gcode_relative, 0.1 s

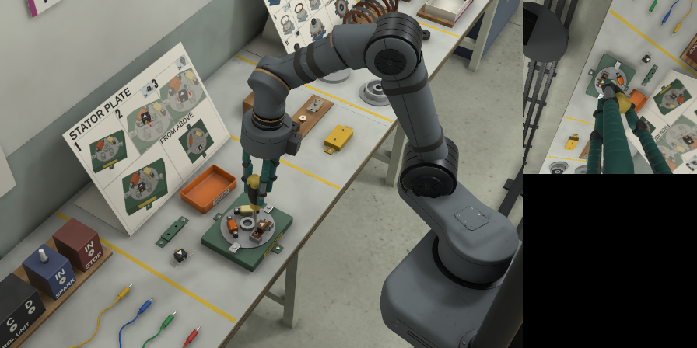R 498 129 206, 2 9 -100, 19 98 10, 37. Base. Camera -126 826 1274, 45 -51 -73, -74 -67 1

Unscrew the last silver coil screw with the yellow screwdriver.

G91 G1 X0.3 Y2.2 Z1.2 A-0.2 B0.1 C-9.6 S21.8
